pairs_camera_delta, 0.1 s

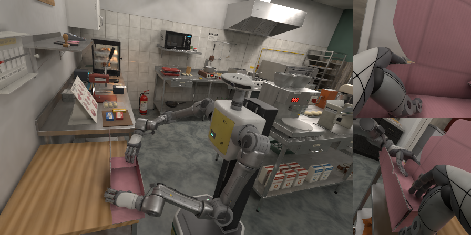R -262 254 1144, -13 99 8, -18 6 -98, 71, tips 12 8 134, 25 94 136, 7 96 135, -12 97 131. L -309 378 941, -65 9 75, 74 30 60, 43, tips 15 -28 132, 25 -88 135, 7 -86 135, -11 -80 131. Base. Camera 785, 13 -91 -40

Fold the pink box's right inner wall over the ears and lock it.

R: position x=-8 y=+5 z=+1 rotation rx=+5.7 ry=-8.0 rz=+0.3 grip=-7 thumb thumb_x=+0 thumb_y=+7 thumb_z=+0 index index_x=+0 index_y=-2 index_z=+0 middle middle_x=+0 middle_y=-2 middle_z=+0 ring ring_x=+0 ring_y=-6 ring_z=+0 | L: position x=-4 y=+16 z=+7 rotation rx=-0.9 ry=-0.1 rz=-0.1 grip=+13 thumb thumb_x=-3 thumb_y=+15 thumb_z=+2 index index_x=+0 index_y=+3 index_z=+0 middle middle_x=+0 middle_y=+1 middle_z=+0 ring ring_x=+0 ring_y=+0 ring_z=+0 | base forward=+0 left=+0 turn_left=+0.0
